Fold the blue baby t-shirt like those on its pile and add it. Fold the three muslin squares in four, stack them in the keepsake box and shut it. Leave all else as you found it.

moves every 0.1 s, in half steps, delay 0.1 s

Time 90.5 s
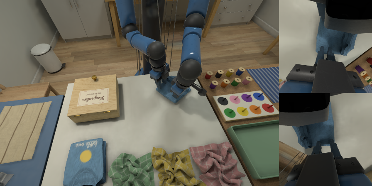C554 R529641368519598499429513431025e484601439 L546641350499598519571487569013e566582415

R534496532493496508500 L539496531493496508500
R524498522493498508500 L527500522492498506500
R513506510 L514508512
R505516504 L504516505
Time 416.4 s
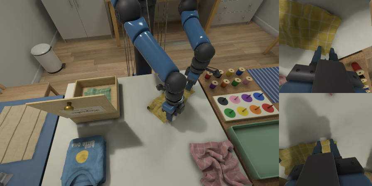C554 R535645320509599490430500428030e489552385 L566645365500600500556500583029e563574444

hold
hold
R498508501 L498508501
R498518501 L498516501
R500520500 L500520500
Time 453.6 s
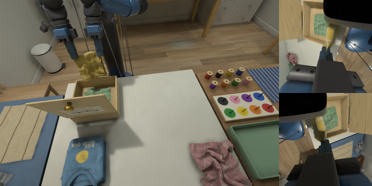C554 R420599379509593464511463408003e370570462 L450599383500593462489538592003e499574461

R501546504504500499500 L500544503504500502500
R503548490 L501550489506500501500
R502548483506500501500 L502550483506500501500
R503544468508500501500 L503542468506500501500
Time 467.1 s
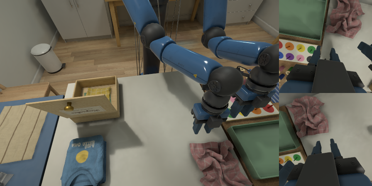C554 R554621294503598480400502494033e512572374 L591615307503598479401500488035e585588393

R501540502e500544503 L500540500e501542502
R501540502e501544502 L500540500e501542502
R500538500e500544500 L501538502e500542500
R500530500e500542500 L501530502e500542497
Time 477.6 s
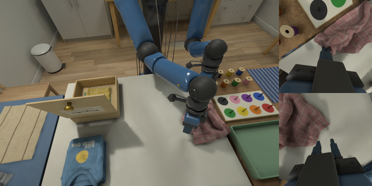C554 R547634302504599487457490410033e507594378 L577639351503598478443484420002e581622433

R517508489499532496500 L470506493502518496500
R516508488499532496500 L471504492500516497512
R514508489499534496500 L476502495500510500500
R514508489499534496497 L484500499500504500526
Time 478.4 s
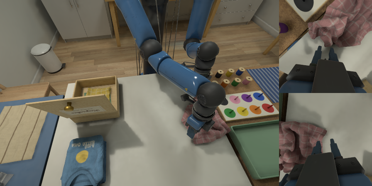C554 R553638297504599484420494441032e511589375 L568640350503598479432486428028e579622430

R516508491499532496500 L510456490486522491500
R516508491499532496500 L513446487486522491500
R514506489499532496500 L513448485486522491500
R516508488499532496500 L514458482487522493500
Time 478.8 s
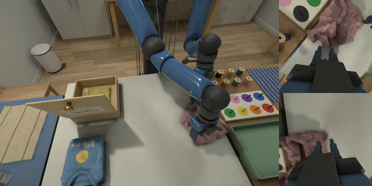C554 R556639295503599483409496459030e514585373 L570632348504595470422485439028e578622430

R516508488499532496497 L514470479491522492500
R514508492499530496497 L513482480498520491500
R509504496500520497497 L509494488
R503500498
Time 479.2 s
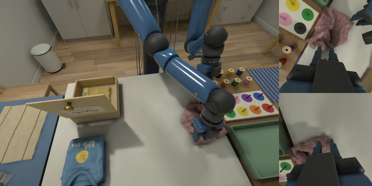C554 R560642293502598482401499485027e516579371 L573624343504593462411486456028e579621426

hold
L498498501
hold
hold
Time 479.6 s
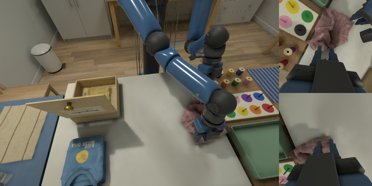C554 R560642292502598483401500489027e517578370 L573624343505593463411487456028e579621426

hold
R499510496
R498518491500500500503
R497522490
R498524491
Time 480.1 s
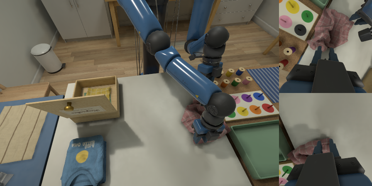C554 R560644291502598483401500488027e517576369 L573624343505593463411487456028e579621426

R499522496
R499520498
R500518500
R500512500
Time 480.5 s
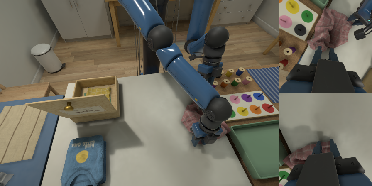C554 R560649290502598483401500488030e519569366 L573624343505593463411487456028e579621426

R498506501500500500497
R498506501500500500509
hold
R500506503500500500490
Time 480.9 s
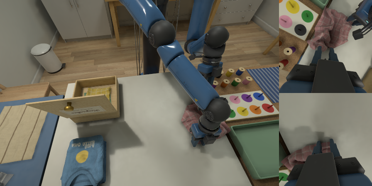C554 R560650290502598482401500488027e519565364 L573624343505593463411487456028e579621426

R500506503500500500490
R498506501500500500490e502500499
hold
hold
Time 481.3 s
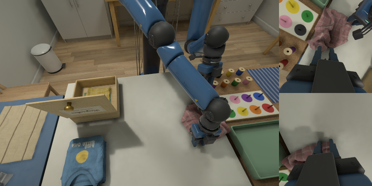C554 R560650290502598482401500488027e519565365 L573624343505593463411487456028e579621426

hold
R498506501500500500491
R500506503500500500491
R500506503500500500495
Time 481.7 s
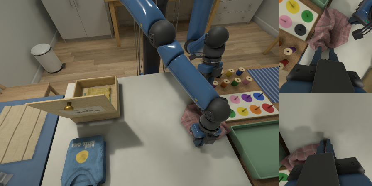C554 R560650290502598482401500488011e520565364 L573624343505593463411487456028e579621426

Re502502499
hold
hold
hold
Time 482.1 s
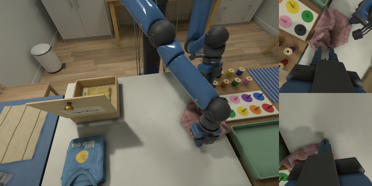C554 R560650290502598482401500488002e520565364 L573624343505593463411487456028e579620426

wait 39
R494498499e493536508 L503500490502506499500
R490490500 L508502481503510498500
R484484499 L512502476505510496500
R482484499 L511502474505510496500
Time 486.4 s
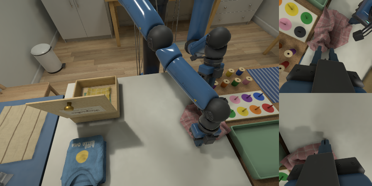C554 R559650290502598482401500488002e518572367 L574624342504593463410488459028e579620424

R479490499 L511500471503510498500
R474494499 L513500470502510496500
R467496500 L511502469504510495500
R460500498 L511502469505510496500
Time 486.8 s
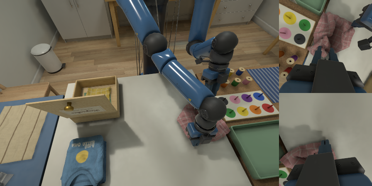C554 R554647289502598482401500488002e514579369 L577624335504594466406492467028e579618418

R455500497 L510502470503510498500
R452498499 L507502470503510498500
R449498499 L503504470503508498500
R449498499 L503506470504506499500
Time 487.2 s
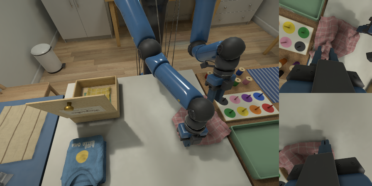C554 R545647289502598482401500488002e508587371 L579625328504595469404495474028e580615411

R449500499 L503510470504506499500
R450500498 L503512468504506499500
R453500498 L502514466506504498500
R456498498 L502516466504504499500
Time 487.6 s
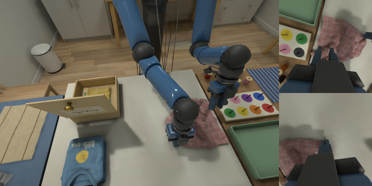C554 R535647289502598482401500488002e502592373 L580627322503596472403496478028e580612405

R462500499 L500518467504506499500
R470500500 L499518468504506499500
R477498500 L500516470504504499500
R487500500 L501518472506504501500
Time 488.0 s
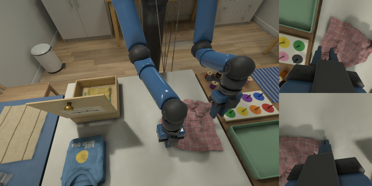C554 R525646288502598482401500488002e497595374 L580631313503597476402498482028e580608399

R496500501 L501516474506506501500
R498500501 L499514476504506499500
L500512480504504499500
L499508486504504499500
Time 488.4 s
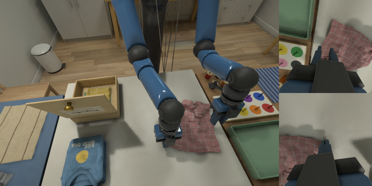C554 R523646288502598482401500488002e496595374 L580635307502598480401499486028e581605394

L500504493
hold
hold
hold
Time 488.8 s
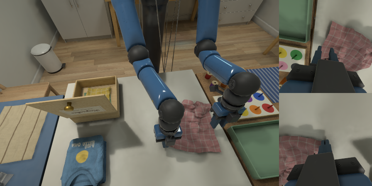C554 R523646288502598482401500488002e496595374 L580636305502598482401500487028e581603392

L496504475500506500500
L492512450500510500500
L489514436497510500500
L488518431497510500500
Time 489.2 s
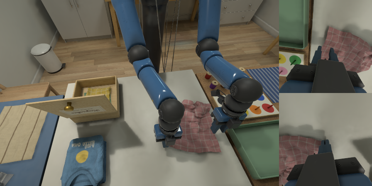C554 R523646288502598482401500488002e496595374 L579638298501598482400500492028e580599388

L490520434497512500500
L492522440497510500500
L495528454
L496534468498502501500
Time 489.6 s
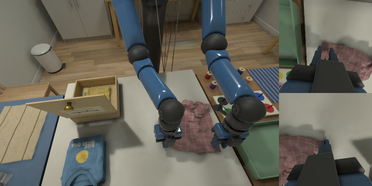C554 R523646288502598482401500488002e496595374 L577643284500598481400500499028e580587377

L498532484
L501524494
L500516500
L500512500
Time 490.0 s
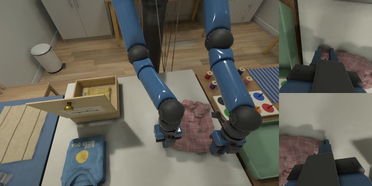C554 R523646288502598482401500488002e496595374 L576650281500598481400499500028e579579372

L500506500
hold
L501506502502500499490
L500506503502500499490
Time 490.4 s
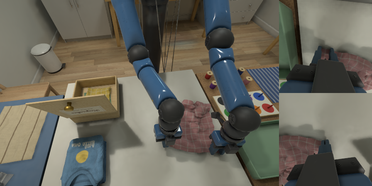C554 R523646288502598482401500488002e496595374 L576650281500598480400500500028e579578371

L500506503500500500490
hold
hold
L501506502500500500491
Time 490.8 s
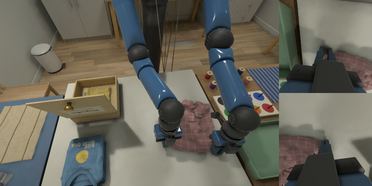C554 R523646288502598482401500488002e496595374 L576650281500598480400500500018e579578371

L501506502500500500491
L501506502502500499495
hold
hold
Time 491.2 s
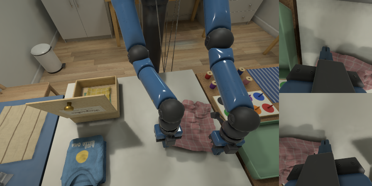C554 R524646288502598482401500488002e496595374 L576650281500598480400500500002e579578371

L504506502500500500500
hold
hold
R498496501500506500500 L502496506500502500500
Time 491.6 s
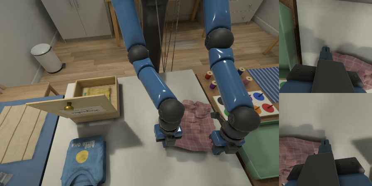C554 R524646288502598482401500488002e496595374 L576650281500598480400500500002e579578371

R497490502498514501500 L500486510499504498500
R498486504496516501500 L500474513497506500500
R499482506494516502500 L498468517497506500500
R499482506496518501500 L496468518497506500500
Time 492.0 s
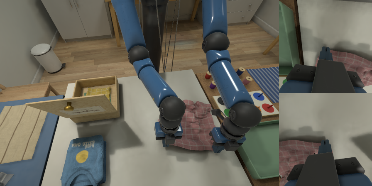C554 R523644289500598480400500498002e497596375 L576646283499598479400500503002e579584375

R499482508494514499500 L495468519497506500500
R497478510494500499500 L493468528494496499500
R495474514493488500500 L490468540493486500500
R493468520493482500500 L488466554493482500500
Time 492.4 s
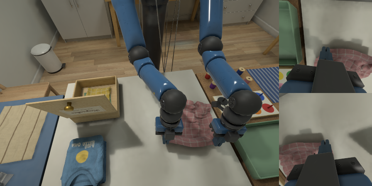C554 R523640290499597475400500503002e497599378 L574639289499597475400500503002e579592381

R493466523492480499500 L489464564492480499500
R491464524492480499500 L489466568493480498500
R491466524493482500500 L490470566494480499500
R493472520493482500500 L490476556493480500500
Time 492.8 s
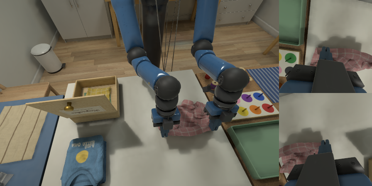C554 R521632296504595469401500488002e494604383 L572632302504595469401500488002e577604393

R495480516494482499500 L491482544493482500500
R496488508496488498500 L495490524497488500500
hold
R500500500 L500500500
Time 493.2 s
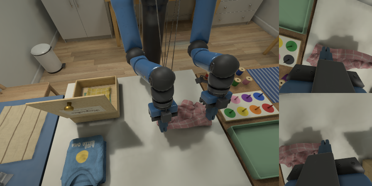C554 R520628299508594466402500478002e492607387 L571628310508594466403500477002e576609401

hold
hold
hold
hold
